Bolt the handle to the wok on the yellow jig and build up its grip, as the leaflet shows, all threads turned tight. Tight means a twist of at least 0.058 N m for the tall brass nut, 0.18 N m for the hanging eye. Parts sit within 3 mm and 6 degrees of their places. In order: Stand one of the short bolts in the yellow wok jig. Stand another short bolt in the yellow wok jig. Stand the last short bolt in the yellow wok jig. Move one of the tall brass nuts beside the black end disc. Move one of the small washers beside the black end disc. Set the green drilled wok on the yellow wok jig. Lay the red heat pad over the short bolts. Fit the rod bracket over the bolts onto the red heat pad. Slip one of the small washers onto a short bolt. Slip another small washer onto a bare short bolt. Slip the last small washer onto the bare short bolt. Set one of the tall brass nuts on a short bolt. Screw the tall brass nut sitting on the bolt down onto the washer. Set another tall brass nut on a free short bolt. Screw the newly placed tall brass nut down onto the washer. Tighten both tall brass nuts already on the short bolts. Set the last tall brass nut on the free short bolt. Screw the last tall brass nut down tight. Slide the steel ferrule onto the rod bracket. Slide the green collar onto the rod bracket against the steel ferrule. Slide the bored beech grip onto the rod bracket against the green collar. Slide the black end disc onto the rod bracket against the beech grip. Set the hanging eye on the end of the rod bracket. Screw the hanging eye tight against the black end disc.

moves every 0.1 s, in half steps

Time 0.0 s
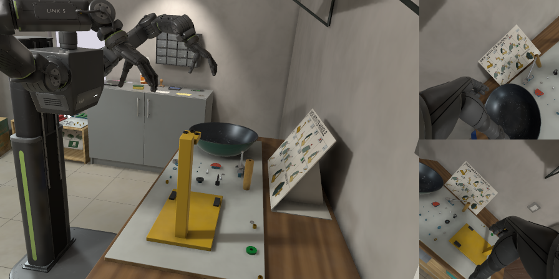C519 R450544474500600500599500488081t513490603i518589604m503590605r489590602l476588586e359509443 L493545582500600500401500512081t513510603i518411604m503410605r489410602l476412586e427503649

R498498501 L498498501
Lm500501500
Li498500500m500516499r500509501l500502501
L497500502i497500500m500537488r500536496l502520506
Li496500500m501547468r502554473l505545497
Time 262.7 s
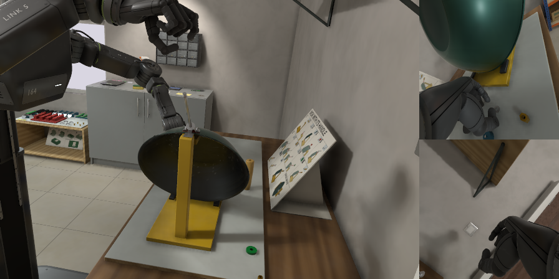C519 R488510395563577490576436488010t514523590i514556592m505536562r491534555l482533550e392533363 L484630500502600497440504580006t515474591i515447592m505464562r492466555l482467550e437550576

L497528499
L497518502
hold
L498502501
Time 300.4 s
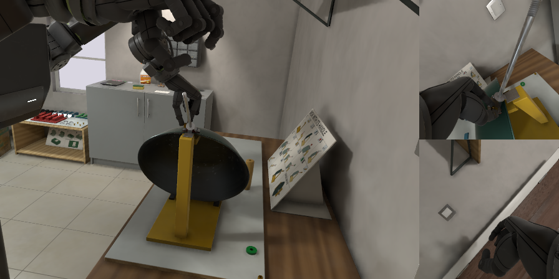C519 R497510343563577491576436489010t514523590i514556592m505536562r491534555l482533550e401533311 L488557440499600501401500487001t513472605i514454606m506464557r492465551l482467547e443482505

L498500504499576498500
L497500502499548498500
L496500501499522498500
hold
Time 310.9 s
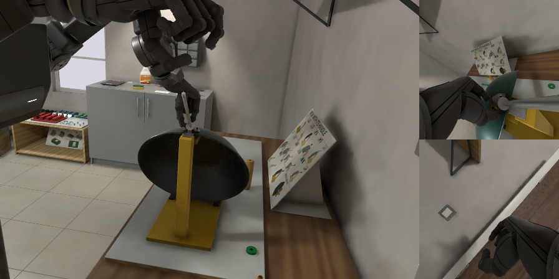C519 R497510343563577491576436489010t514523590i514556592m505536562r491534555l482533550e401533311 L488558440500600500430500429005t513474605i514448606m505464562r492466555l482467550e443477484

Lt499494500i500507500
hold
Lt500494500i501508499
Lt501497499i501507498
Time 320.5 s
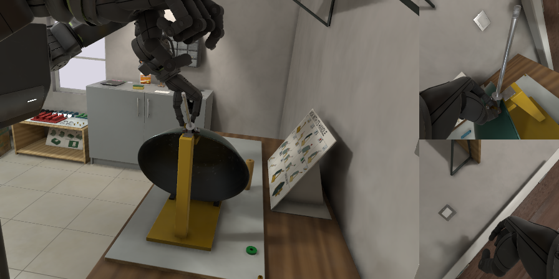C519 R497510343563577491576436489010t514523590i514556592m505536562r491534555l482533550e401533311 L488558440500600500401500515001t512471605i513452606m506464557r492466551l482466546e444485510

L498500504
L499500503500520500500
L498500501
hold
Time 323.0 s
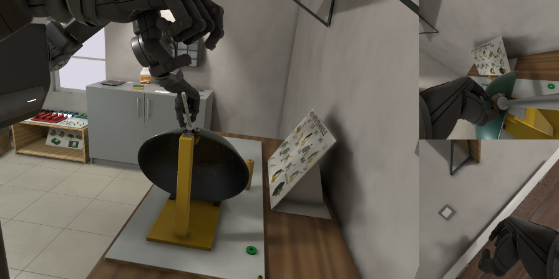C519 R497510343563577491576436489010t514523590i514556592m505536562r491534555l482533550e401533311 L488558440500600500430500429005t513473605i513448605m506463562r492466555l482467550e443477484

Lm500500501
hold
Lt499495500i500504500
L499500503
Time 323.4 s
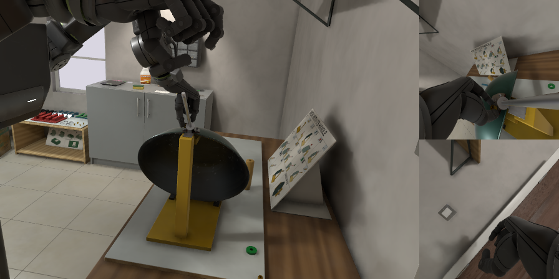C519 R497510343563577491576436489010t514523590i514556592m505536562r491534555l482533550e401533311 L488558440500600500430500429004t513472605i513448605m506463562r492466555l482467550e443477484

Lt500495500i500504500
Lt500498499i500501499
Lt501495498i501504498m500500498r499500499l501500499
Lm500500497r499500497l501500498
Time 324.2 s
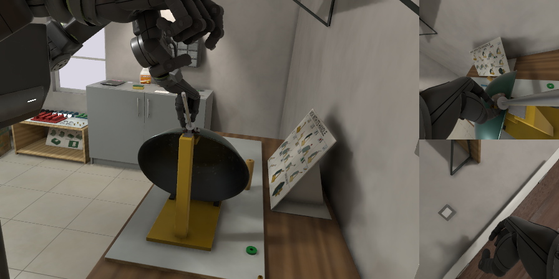C519 R497510342563577491576436489010t514523590i514556592m505536562r491534555l482533550e401533311 L488558440500600500427500432000t513470605i514450605m506463558r491466552l482467547e443477485

L499500503500572500500
L498500504500586500500
L498500504500592500500e502524593
L497500502500592500500e510548606
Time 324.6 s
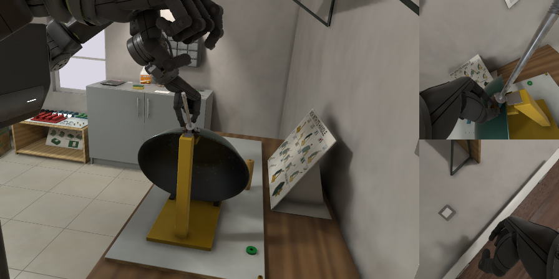C519 R497510343563577491576436489010t514523590i514556592m505536562r491534555l482533550e401533311 L488558440500600500405500468000t513470605i514451605m506463558r491465551l482466546e442478496

L499500503500592500500e513566614
L499500503497590499500e506570607
L501500504497574499500
L499500503499546498500
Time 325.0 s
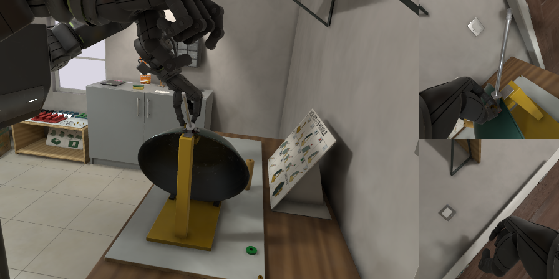C519 R497510343563577491576436489010t514523590i514556592m505536562r491534555l482533550e401533311 L488558440500600500403500523000t513470605i514451605m506463558r491465551l482466546e444488513

hold
L498500501
hold
hold
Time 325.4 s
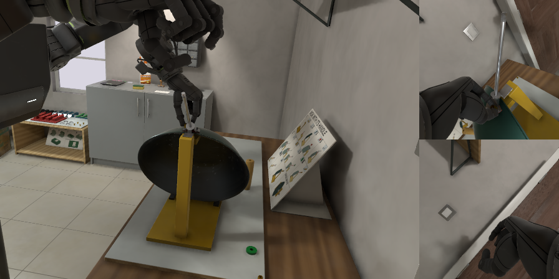C519 R497510343563577491576436489010t514523590i514556592m505536562r491534555l482533550e401533311 L488558440501600500404500528000t513470605i514451605m506463558r491465551l482466546e443489516

Lt500496499i500503499
L498500501498498501500t500499500i500501500
L498498501498494501500t500501500i500499500
L498498501500488500500t500501500i500499500
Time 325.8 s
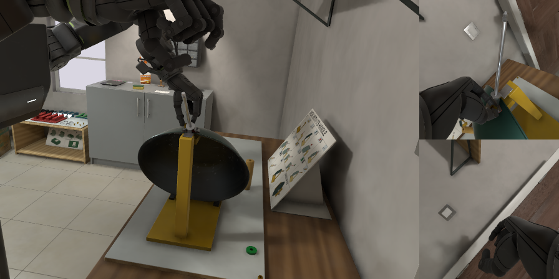C519 R497510343563577491576436489010t514523590i514556592m505536562r491534555l482533550e401533311 L488558440500600500404500526002t513471605i513450605m506463558r491465551l482466546e443489516

L497498502500456500500t500502500i500498500
L497498502500422500500
L497498502500396500500e518466404
L497498499502384499500t500501500m500500502r500500501l500500501e504444372
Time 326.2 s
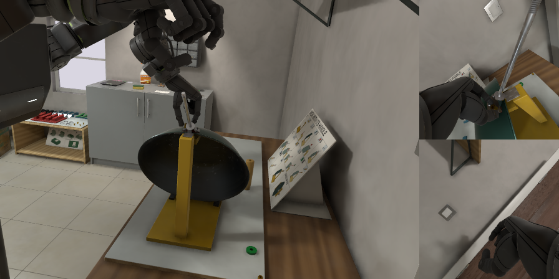C519 R497510343563577491576436489010t514523590i514556592m505536562r491534555l482533550e401533311 L488558441499600499400499491004t513473605i513448605m506463558r491465551l482466546e445486507

L497498499502382499500r500501502e487432350
L497496499502386499500r500501503e485450361
L497496502502418499500m500500502l500500501
L497496502r500500502l500500501
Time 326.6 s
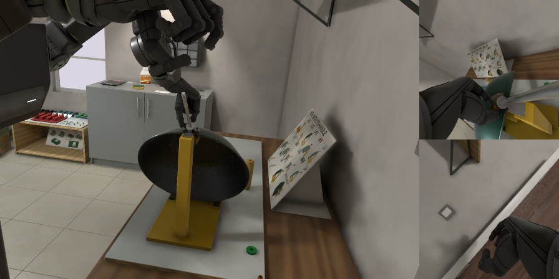C519 R497510342563577491576436488010t514523590i514556592m505536562r491534555l482533550e401533311 L488558440500600500425500434005t513473605i513448605m506463560r491466554l482466548e443477486

Ll500500501
L499500506500496500500m499500501
hold
Lm500500501l500500501
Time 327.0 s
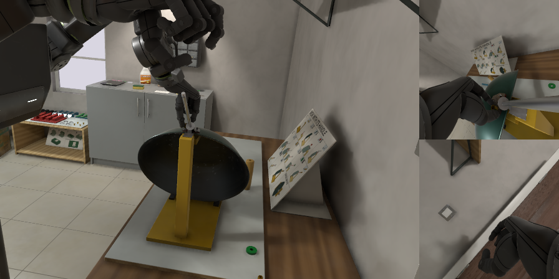C519 R497510343563577491576436489010t514523590i514556592m505536562r491534555l482533550e401533311 L488558440500600500430500429005t513473605i513448606m505463562r491466555l481466549e443477484

Lt500493500i500505500l501501502
hold
Lt500493500i500506500
Lt500496498i500504498
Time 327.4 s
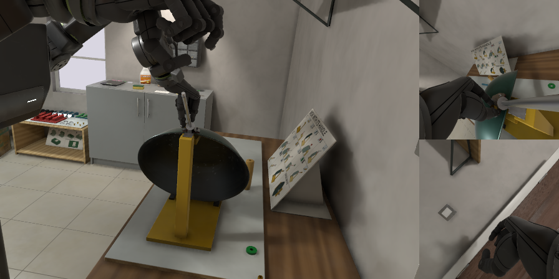C519 R497510342563577491576436489010t514523590i514556592m505536562r491534555l482533550e401533311 L488558440500600500430500429001t513470606i513450606m506463562r491466555l482467550e443477484

Lt500494497i501506497m500500498r500500498l500500498
Lm500500497
Li501505499r500500497
L497500502m500500497l500500498
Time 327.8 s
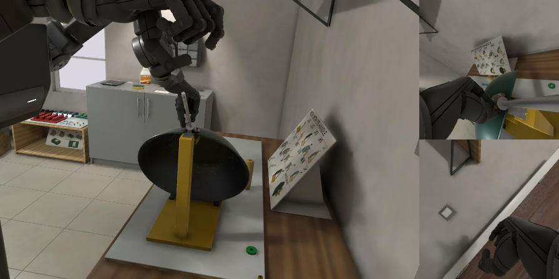C519 R497510343563577491576436489010t514523590i514556592m505536562r491534555l482533550e401533311 L488558440500600500430500429000t513470605i513451606m506463559r492466553l482467548e443477484

L497500502499516498500
L499500503500546500500
L499500503500572500500e492494553
L498500504500586500500
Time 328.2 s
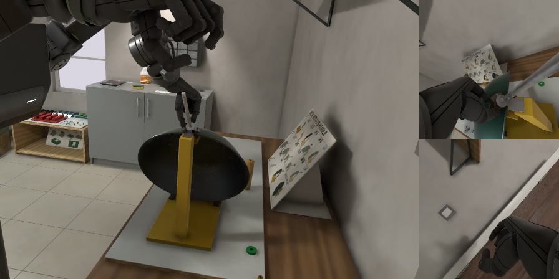C519 R497510343563577491576436489010t514523590i514556592m505536562r491534555l482533550e401533311 L488558440500600500413500450000t512470604i513451606m506463558r492466552l482467547e443477489

L497500502500590500500t501494499r500499499l500499499e502524593
L497500502500592500500e511552610
L499500503497592499500
L501500504497592499500e506568607
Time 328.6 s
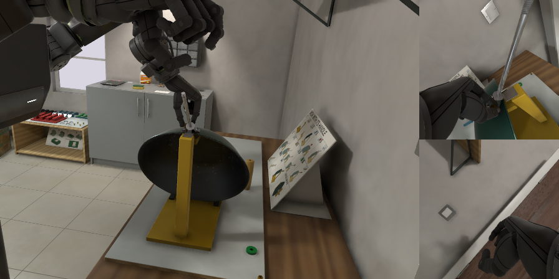C519 R497510343563577491576436489010t514523590i514556592m505536562r491534555l482533550e401533311 L488558440500600500400500502000t513470605i513451606m506463558r492465551l482466546e443482505

L499500503499576498500
L499500503499546498500
hold
L498500501
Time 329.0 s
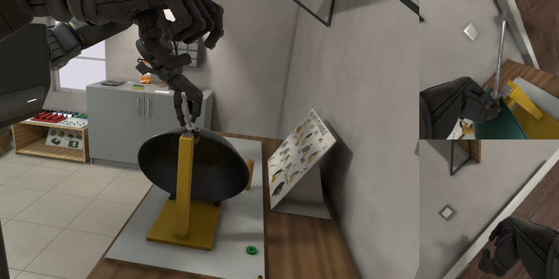C519 R497510343563577491576436489010t514523590i514556592m505536562r491534555l482533550e401533311 L488558440500600500404500528000t513470605i513451606m506463558r492465551l482466546e443489515

hold
hold
Lt500496499i501504499
L498498501500496500500t500499500i500501500
Lt500501500i500499500
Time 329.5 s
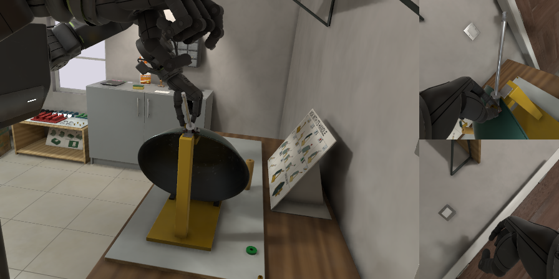C519 R497510343563577491576436489010t514523590i514556592m505536562r491534555l482533550e401533311 L488558440500600500404500527001t513471605i514450606m506463558r492465551l482466546e443489516

L498498501500488500500t500501500i500499500
L498498501500456500500t500502500i500498500
L497498502500420500500t500502500i499497500
L496498501500396500500t500503500e518470404
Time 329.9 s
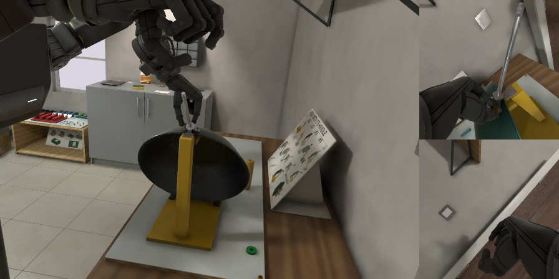C519 R497510343563577491576436489010t514523590i514556592m505536562r491534555l482533550e401533311 L488558440500600500400500499005t513473605i513448606m506463558r492465551l482466546e444487511

L497498499500386500500m500500501r500500501l500500501e505448377
L497498499502382499500t500501499i500500499m500500502r500500502l500501502e487434355
L497496502502386499500e486450363
L497496502502418499500t500499499m500500502r500500502l501501502
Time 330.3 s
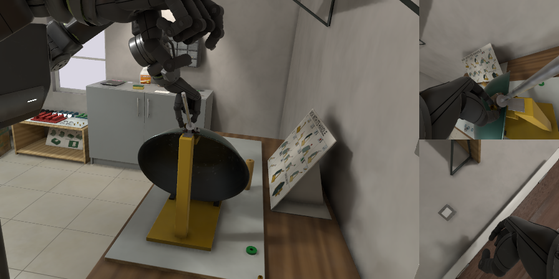C519 R497510342563577491576436488010t514523590i514556592m505536562r491534555l482533550e401533311 L488558440499600500422499438006t513474605i513448605m506463560r492465553l481467548e444478490

L497496502502456499500m500500502r500500502l501500502
hold
Ll500500501
Lm500500501r500501501
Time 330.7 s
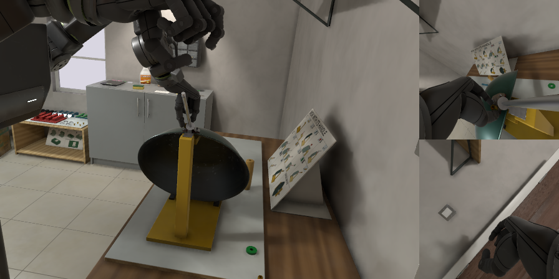C519 R497510343563577491576436489010t514523590i514556592m505536562r491534555l482533550e401533311 L488558440500600500430500429005t513473604i513448605m506463561r492465555l482467550e443477484

Li500501500
hold
Lt500498500
L499500503t499496500i500504500
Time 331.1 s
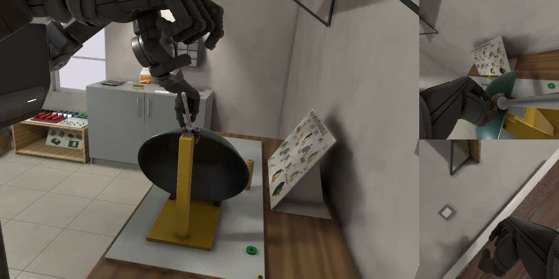C519 R497510342563577491576436489010t514523590i514556592m505536562r491534555l482533550e401533311 L488558440500600500430500429004t513473604i513448605m506463562r492466555l482467550e443477484

hold
Lt500496500i501504500
L498500504t500499499i500502499
Lt501496499i501504499m500500499r500500498l500500499
Lm500500497l500500498
Lt501495499i501504499r500500497
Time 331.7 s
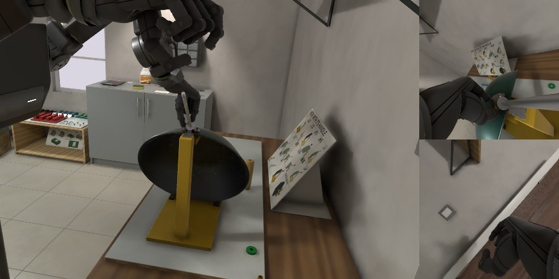C519 R497510343563577491576436489010t514523590i514556592m505536562r491534555l482533550e401533311 L488558440500600500430500429001t513471604i513451605m506463561r492466554l482467549e444477484

L498502501500504500500t500495499m500500497l501500498
L498502501500530500500i500504499
L499502503500558500500r500499499l500499498
L498500504499580498500e490494564
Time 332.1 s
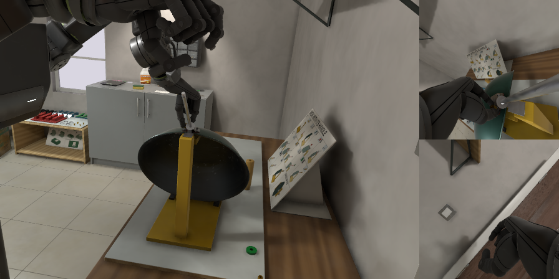C519 R497510342563577491576436489010t514523590i514556592m505536562r491534555l482533550e401533311 L488558440500600501424500435001t513470604i513451605m506463558r492466552l482467547e443477487

L498500504498590501500e495510583
L497500502498592501500e502530597
L498500501500592500500e510554609
L499500503499592498500e510568609
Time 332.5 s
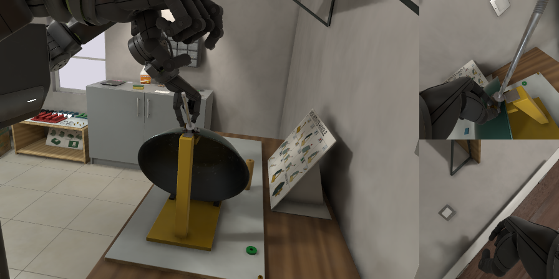C519 R497510343563577491576436489010t514523590i514556592m505536562r491534555l482533550e401533311 L488558440499600501401499488001t513470604i513451606m506463558r492466552l482466546e443481503

L499500503499586498500e504568600
L498500504499560498500
L499500503499532498500
hold
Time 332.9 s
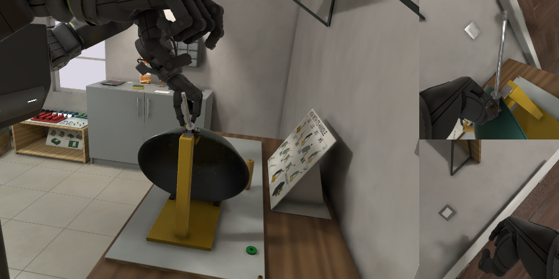C519 R497510343563577491576436489010t514523590i514556592m505536562r491534555l482533550e401533311 L488558440500600501403500526001t513470605i513451606m506463558r492466552l482466546e443489515

L498500501
hold
hold
L498500501498498501500t500498499i500502499
